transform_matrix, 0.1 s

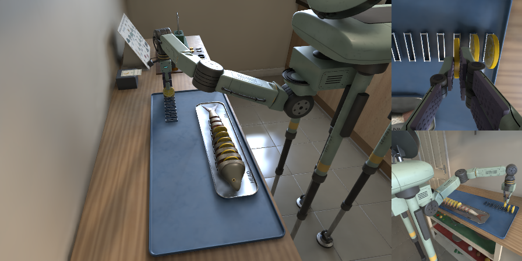R 712 -361 100, 0 0 -100, 0 -100 0, 7. Base. Camera 708 758 700, -9 -77 -63, -99 14 -2
matrix: 1.000 0.002 0.003 0.712 0.002 -1.000 -0.005 -0.361 0.003 0.005 -1.000 0.100; gripper: 0.007
base: 0.000 0.000 0.000

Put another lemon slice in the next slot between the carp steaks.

matrix: 1.000 0.002 0.002 0.702 0.002 -1.000 -0.005 -0.348 0.002 0.005 -1.000 0.135; gripper: 0.008
